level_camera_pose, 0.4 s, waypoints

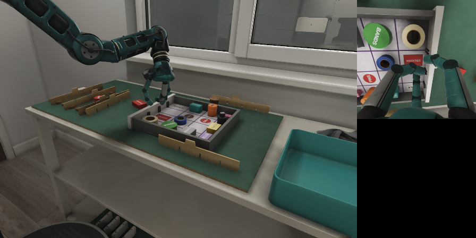R -75 321 809, -13 99 -3, -48 -3 88, 26, tips 0 11 135, 23 13 153, -23 13 153. Base. Camera 407, 0 43 90, 100 -1 0
R481580452487599497452497588026t500500500i500500500m500500500 B500500500

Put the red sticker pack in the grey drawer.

R470578473488599502443492582035t500509493i503502499m497502499
